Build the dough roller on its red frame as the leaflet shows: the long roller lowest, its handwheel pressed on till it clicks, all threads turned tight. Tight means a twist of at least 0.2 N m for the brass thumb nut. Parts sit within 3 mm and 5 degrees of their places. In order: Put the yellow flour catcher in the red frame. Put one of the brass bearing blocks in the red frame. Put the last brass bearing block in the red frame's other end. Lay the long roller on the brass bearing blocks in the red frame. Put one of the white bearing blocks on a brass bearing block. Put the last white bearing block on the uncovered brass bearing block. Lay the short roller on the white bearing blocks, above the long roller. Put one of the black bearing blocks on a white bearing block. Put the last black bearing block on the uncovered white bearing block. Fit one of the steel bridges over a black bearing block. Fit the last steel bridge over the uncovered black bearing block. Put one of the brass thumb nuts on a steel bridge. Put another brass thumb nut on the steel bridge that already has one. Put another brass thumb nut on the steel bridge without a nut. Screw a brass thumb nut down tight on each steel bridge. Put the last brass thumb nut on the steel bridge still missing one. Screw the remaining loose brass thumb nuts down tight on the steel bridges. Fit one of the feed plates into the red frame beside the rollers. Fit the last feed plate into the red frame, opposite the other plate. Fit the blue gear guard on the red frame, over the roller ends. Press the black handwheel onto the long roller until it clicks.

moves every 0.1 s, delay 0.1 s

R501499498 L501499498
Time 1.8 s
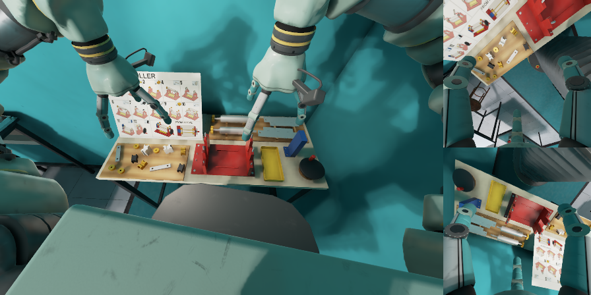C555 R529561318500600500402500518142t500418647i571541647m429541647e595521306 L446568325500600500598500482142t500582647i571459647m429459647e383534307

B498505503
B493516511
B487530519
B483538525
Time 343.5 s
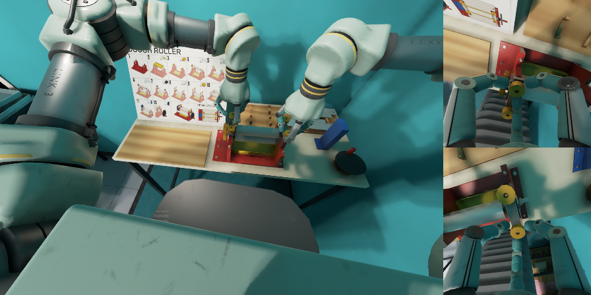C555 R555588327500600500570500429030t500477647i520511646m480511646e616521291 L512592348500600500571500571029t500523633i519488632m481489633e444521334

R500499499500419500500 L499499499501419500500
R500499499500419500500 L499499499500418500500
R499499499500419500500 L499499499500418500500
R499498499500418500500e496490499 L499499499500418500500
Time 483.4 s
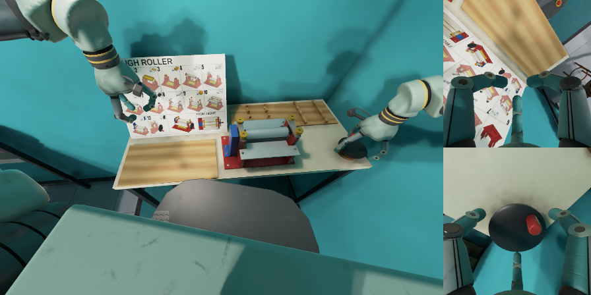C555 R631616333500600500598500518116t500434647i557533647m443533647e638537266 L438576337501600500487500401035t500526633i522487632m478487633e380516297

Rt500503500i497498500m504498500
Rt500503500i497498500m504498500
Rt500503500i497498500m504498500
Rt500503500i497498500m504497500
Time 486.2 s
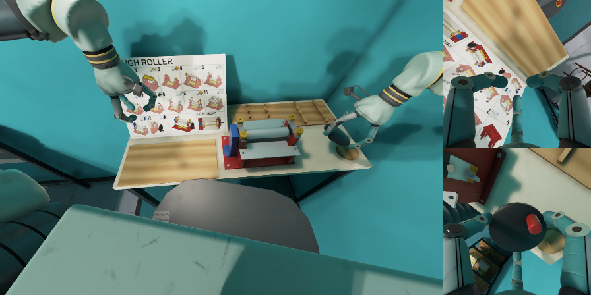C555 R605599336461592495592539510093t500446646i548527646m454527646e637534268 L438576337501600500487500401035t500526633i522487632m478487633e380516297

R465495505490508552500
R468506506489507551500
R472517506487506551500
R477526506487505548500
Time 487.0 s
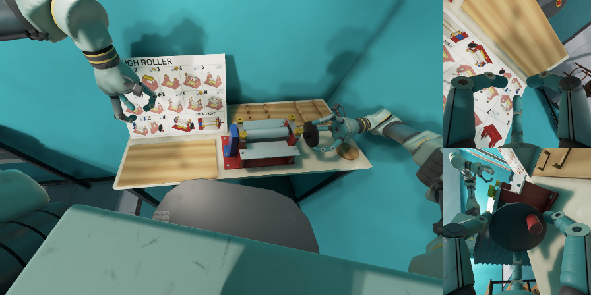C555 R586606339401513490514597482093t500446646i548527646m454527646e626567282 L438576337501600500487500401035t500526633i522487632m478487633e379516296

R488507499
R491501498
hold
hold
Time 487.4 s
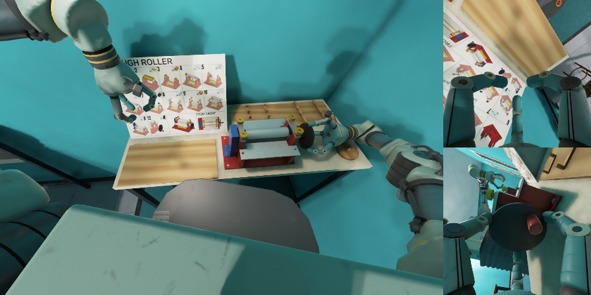C555 R584609340400499491501598479093t500446646i548527646m454527646e619577286 L438576337501600500487500401035t500526633i522487632m478487633e380516296

hold
hold
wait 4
R498497497
hold
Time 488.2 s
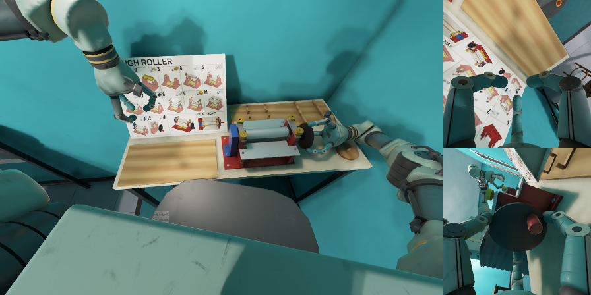C555 R583609340400499491501598479093t500446646i548527646m454527646e619577286 L438576337501600500487500401035t500526633i522487632m478487633e380516297

hold
R499498497
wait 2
R497498497
R495497497500499501500
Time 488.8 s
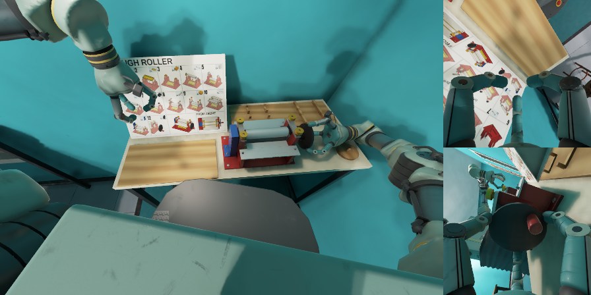C555 R583609340400499491501598479093t500446646i548527646m454527646e620577286 L438576337501600500487500401035t500526633i522487632m478487633e380516297

R493497496
R493497497
R492498497e500497502
R493498497
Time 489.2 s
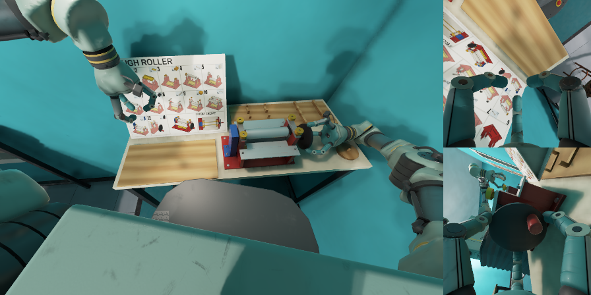C555 R582608339401498490501598479093t500446646i548527646m454527646e620577285 L438576337501600500487500401035t500526633i522487632m478487633e380516297

R493498497i462479490
R493498497
R493498498
R492498498
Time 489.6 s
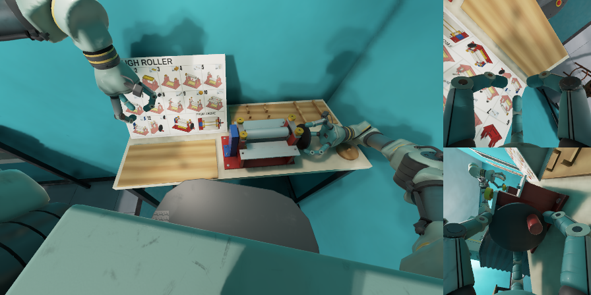C555 R580608339401498490500598479093t500446646i548527646m454527646e621576285 L438576337501600500487500401035t500526633i522487632m478487633e380516297

R493497498
hold
hold
R499498498
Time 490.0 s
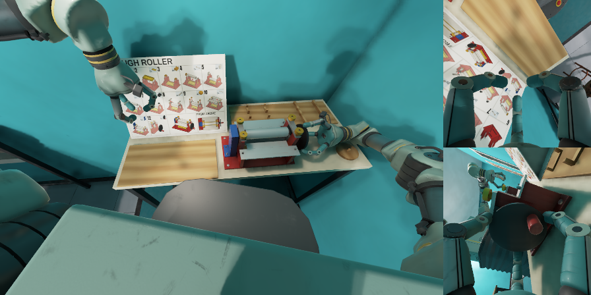C555 R578608339401498490501598479093t500447646i548528646m454528646e622575284 L438576337501600500487500401035t500526633i522487632m478487633e380516297

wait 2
R497498498
R495498498
R493498498
R493498498
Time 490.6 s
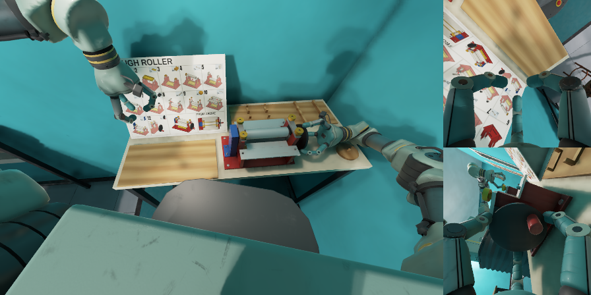C555 R578608339401498490501598479093t500447646i548528646m454528646e622575284 L438576337501600500487500401035t500526633i522487632m478487633e380516297

R493498498
R492498497
R491498497t501526496i462480491m536481491
R489498497
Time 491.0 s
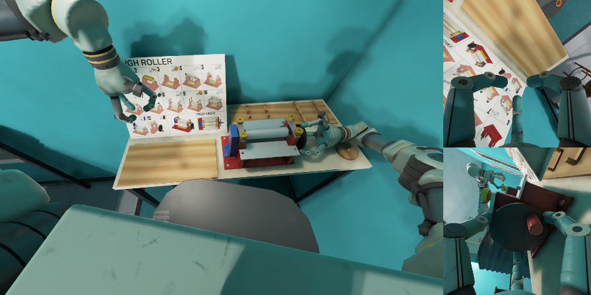C555 R576608339400498490501598479093t500447646i548528646m454528646e622575283 L438576337501600500487500401035t500526633i522487632m478487633e379516297

R488498497
R486498497
hold
Rt500527495i462479490m536478490
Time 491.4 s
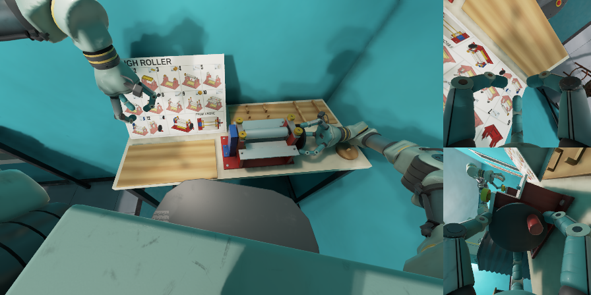C555 R575608338400499491501598479093t500446646i548528646m454527646e623575282 L438576337500600500487500401035t500526633i522487632m478487633e379516296

hold
hold
hold
hold
R490498498
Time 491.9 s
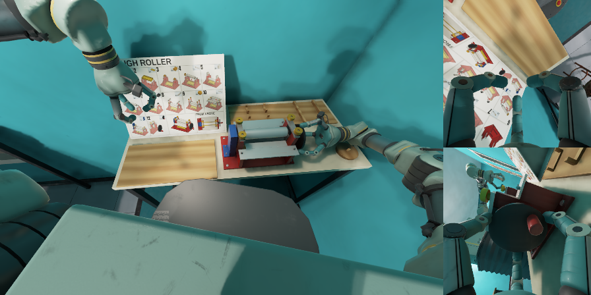C555 R575609338400499491501598479093t500446646i548528646m454527646e623574282 L438576337501600500487500401035t500526633i522487632m478487633e378517296

R493498498
R495498498
R498498499
R500498499
R502498499
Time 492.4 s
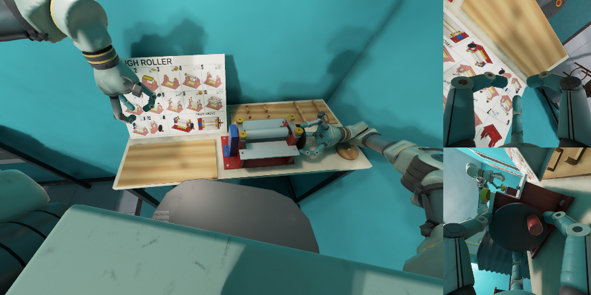C555 R576609338400499491501598479093t500446646i548528646m454527646e623575283 L438576337501600500487500401035t500526633i522487632m478487633e379517296

R504498499
R506498499
hold
hold
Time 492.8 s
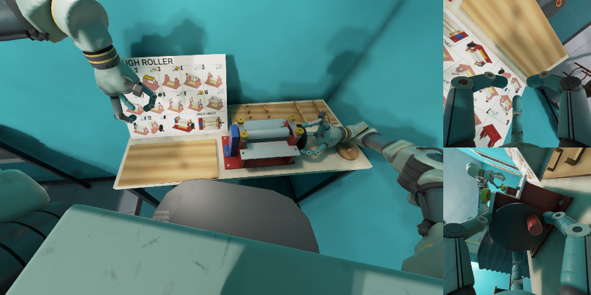C555 R577609339400499490501598479093t500446646i548528646m454527646e623575284 L438576337501600500487500401035t500526633i522487632m478487633e380516297

Rt500527496i463478491
hold
hold
R500497498
R498498498t500521497i472483495m529484494
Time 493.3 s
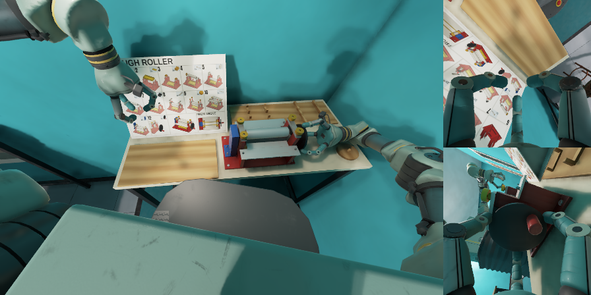C555 R578609339400499490501598479093t500446646i548528646m453526646e622576284 L438576337501600500487500401035t500526633i522487632m478487633e380516297

Rt500507500i490494500m510495500
Rt500499500i501500500m499500500
Rt500498500i501501500m498501500
Rt500497500i502501500m498501500
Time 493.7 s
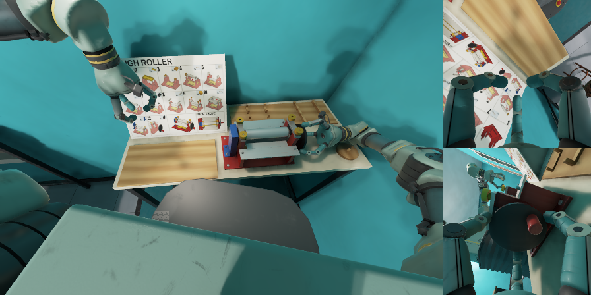C555 R577609339400499490501598479097t500444646i550529646m452528646e622576284 L438576337501600500487500401035t500526633i522487632m478487633e380516297

Rt500496500i503502500m497501500
R499498498t500491500i508505500m492504500
Ri506504500m493504500
R499498498i503502500
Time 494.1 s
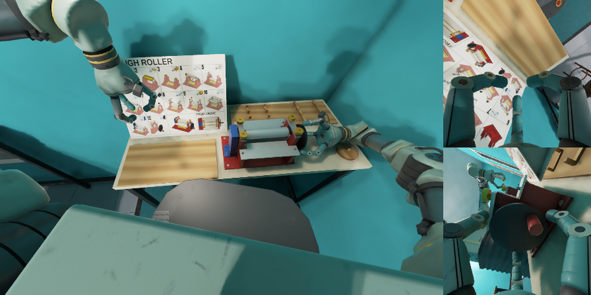C555 R577608339401498490500598479110t500437646i555532646m446530647e622576284 L438576337501600500487500401035t500526633i522487632m478487633e380516297

Rt500499500
Ri500499500
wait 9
R501498498
R507498499500500497500
R514498499501500494500
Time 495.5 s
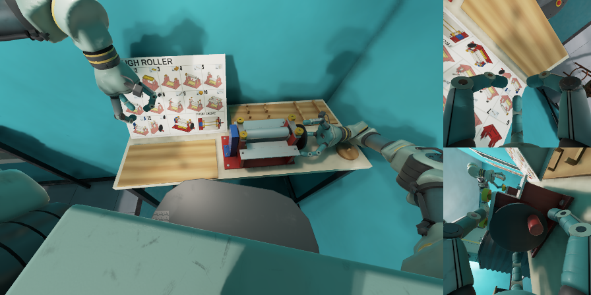C555 R577608339401498490500598479115t500435646i557532646m444532647e622576284 L438576337501600500487500401035t500526633i522487632m478487633e380516297

R518497500501500489500
R517496500502500484500
R516495500502500480500
R514494499502500478500
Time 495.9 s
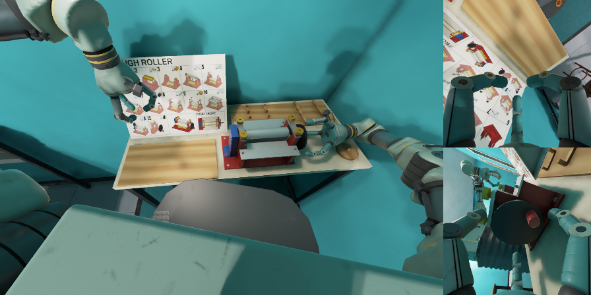C555 R582608339401507490509597480115t500435646i557532646m444532647e623572284 L438576337501600500487500401035t500526633i522487632m478487633e380516297

R513491499502500477500
R512484498502500477500
R510468496502500477500e518453486
R507452493502500477500
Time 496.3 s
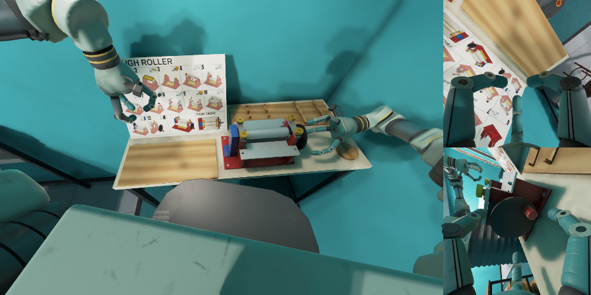C555 R586607339405531490532593482115t500435646i557532646m444532647e629563280 L438576337501600500487500401035t500526633i522487632m478487633e380516297

R506440492502500478500
R505438491502500479500
R504445492502500482500
R503455493502500485500
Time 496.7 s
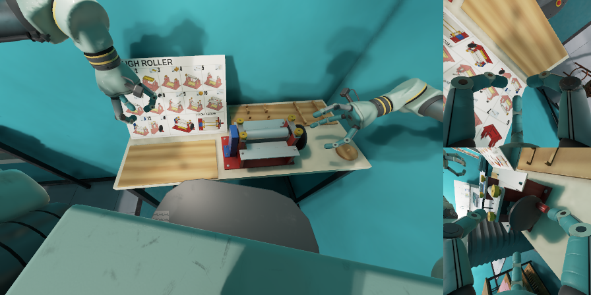C555 R589593338415553491553583483115t500435646i557532646m444532647e635547274 L438577337501600500487500401035t500526633i522487632m478487633e380517297

R502468495501500489500
R502479496501500493500
R501488497500500496500
R500494498
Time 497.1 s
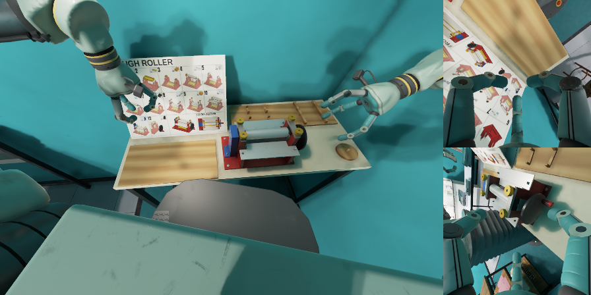C555 R590581336424564492565575485115t500435646i557532646m444532647e636538270 L438577337501600500487500401035t500526633i522487632m478487633e380517297

hold
hold
hold
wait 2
R500499500
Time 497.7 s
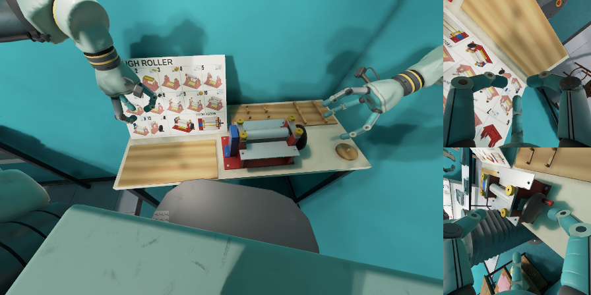C555 R590580336425566492566574484115t500435646i557532646m444532647e636537270 L438577337501600500487500401035t500526633i522487632m478487633e380517297

hold
hold
hold
hold
hold
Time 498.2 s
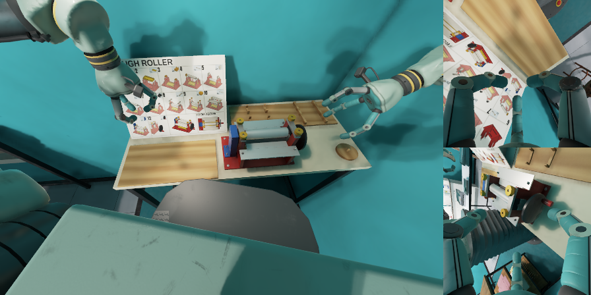C555 R590580336425565492566574484115t500435646i557532646m444532647e636537270 L438577337501600500487500401035t500526633i522487632m478487633e380517297

hold
hold
hold
hold
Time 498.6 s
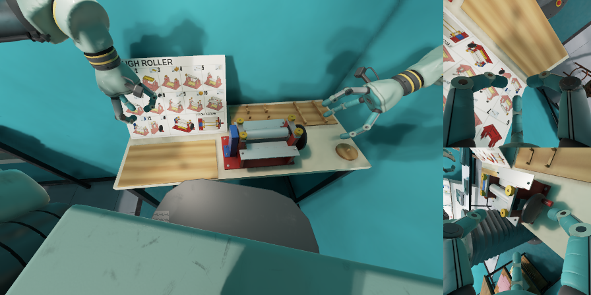C555 R590580336425565492566574484115t500435646i557532646m444532647e636537270 L438577337501600500487500401035t500526633i522487632m478487633e380517297

hold
hold
hold
hold
